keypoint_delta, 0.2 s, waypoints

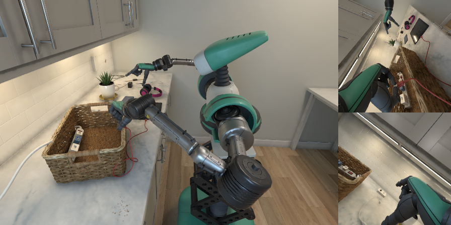R -200 357 1095, -58 81 -10, -80 -58 -16, 69, tips 15 -10 124, 15 104 124, 6 44 74, -10 40 66, -21 39 60. L -196 382 617, -56 82 9, 20 25 -95, 0, tips 18 -36 106, 19 -54 108, 6 -43 69, -10 -41 61, -21 -40 55. Base. Camera 1494, 0 47 88, 100 -1 0

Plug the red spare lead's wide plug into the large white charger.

R501500500495497499503503501t500500500i500499501m500500500r500500500l500500500 L501488512493496509499496519t500497498i500504497m500500500r500500499l500500499 B500500500
